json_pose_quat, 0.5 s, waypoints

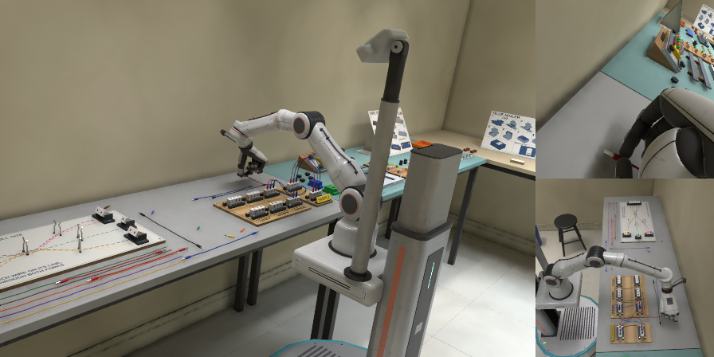R 809 -227 25, 16 0 -99, 2 -100 0, 0, tips 25 54 154, 27 76 157, 9 63 92, -14 59 81, -31 59 74. Base. Camera -763 1511 785, 61 -73 -31, -74 -66 12
{"arm": {"position": [0.809, -0.227, 0.025], "rotation": [0.000, -0.997, -0.008, -0.080], "gripper": 0.000, "thumb": [0.025, 0.054, 0.154], "index": [0.027, 0.076, 0.157], "middle": [0.009, 0.063, 0.092], "ring": [-0.014, 0.059, 0.081], "little": [-0.031, 0.059, 0.074]}, "base": [0.000, 0.000, 0.000]}

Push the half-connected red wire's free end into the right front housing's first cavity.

{"arm": {"position": [0.772, -0.212, 0.087], "rotation": [-0.008, -0.994, -0.111, 0.022], "thumb": [0.026, 0.063, 0.151], "index": [0.028, 0.068, 0.152], "middle": [0.009, 0.063, 0.089], "ring": [-0.015, 0.061, 0.079], "little": [-0.030, 0.059, 0.072]}}
